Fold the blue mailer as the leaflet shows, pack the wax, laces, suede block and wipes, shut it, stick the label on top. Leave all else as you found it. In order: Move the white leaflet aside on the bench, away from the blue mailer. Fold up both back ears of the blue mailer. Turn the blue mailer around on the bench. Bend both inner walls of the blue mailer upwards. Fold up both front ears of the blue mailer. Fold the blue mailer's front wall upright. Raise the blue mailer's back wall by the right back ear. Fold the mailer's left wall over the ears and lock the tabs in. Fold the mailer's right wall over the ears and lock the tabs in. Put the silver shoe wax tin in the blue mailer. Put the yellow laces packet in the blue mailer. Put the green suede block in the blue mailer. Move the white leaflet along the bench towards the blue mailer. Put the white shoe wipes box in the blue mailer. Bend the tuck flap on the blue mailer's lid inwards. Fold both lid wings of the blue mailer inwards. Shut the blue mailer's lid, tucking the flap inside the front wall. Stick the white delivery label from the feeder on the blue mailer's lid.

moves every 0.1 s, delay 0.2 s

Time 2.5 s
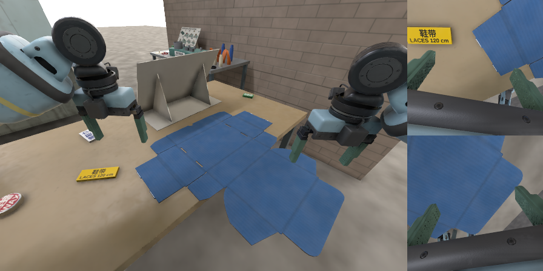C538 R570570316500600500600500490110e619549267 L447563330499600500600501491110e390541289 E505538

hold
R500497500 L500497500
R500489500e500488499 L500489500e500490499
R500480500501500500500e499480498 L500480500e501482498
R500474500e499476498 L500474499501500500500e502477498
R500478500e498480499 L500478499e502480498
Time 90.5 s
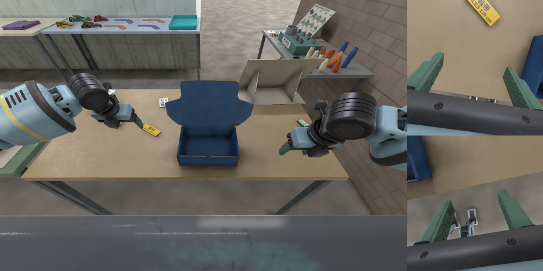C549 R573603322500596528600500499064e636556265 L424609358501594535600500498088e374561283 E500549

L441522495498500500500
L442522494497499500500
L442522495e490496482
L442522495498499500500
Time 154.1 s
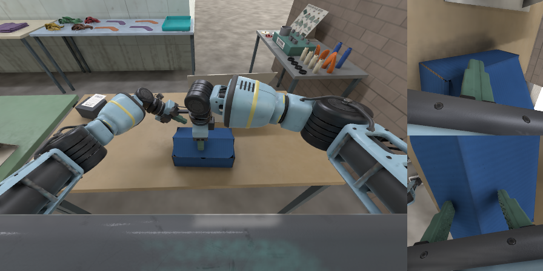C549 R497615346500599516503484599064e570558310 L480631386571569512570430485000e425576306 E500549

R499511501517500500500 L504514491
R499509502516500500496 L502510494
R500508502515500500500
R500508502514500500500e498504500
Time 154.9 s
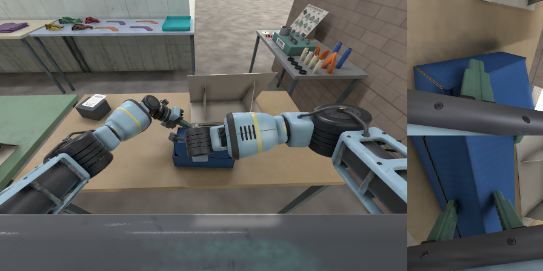C549 R497622345501581558502442581052e573562310 L484636384571569513570431484000e427579305 E500549

R501516492480500499500
R501518487464499500506
R500509491466500502500
R500509493474500501500
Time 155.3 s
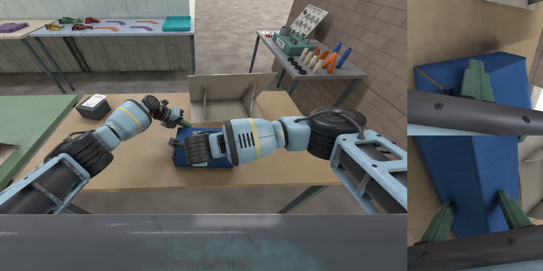C549 R497626343502584554502446584064e572564309 L484637384571569512570431484000e427579305 E500549

R500510495481500500500
R500510496486500500500
R500510498488500500500
R500509499489500500500
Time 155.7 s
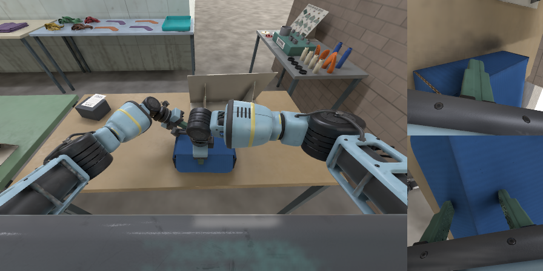C549 R497630339501599517502483598066e571566309 L484638383571569512570431485000e427580304 E500549

R500507500493500500500 L500501500
R501509500496500500500
hold
R501509500498500500500
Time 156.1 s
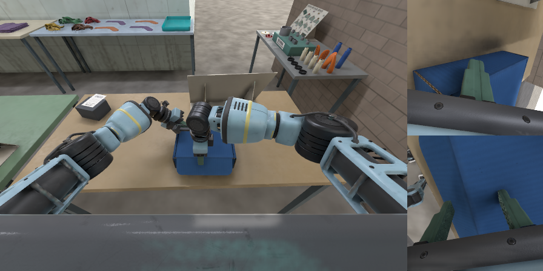C549 R497632339500600503502497600065e568567309 L484638383571569512570431484000e427580305 E500549

hold
hold
hold
hold
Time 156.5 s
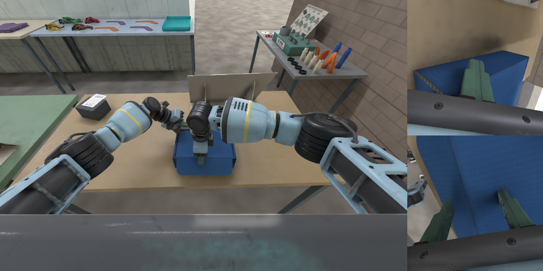C549 R497632339500600503502497600065e568567309 L484638383571569512570431485000e427580305 E500549

L500501502
L500501503
hold
hold
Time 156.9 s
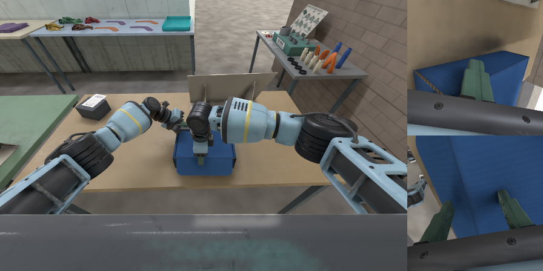C549 R497632339500600503502497600065e568567309 L484638383571569512570431485000e427580305 E500549

hold
R500500499
R500490499
R500479499499500500500e503486503
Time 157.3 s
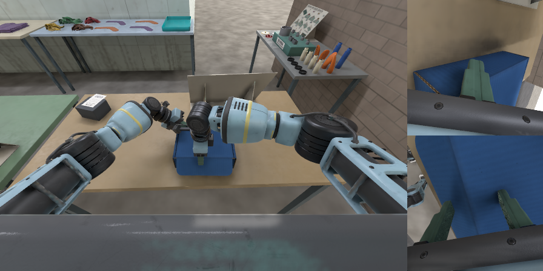C549 R497632339500600503502497600065e568567309 L484638384571569512570431485000e428580305 E500549

R500473498501500500500
R500475497
R500480498
R500489500500500500500
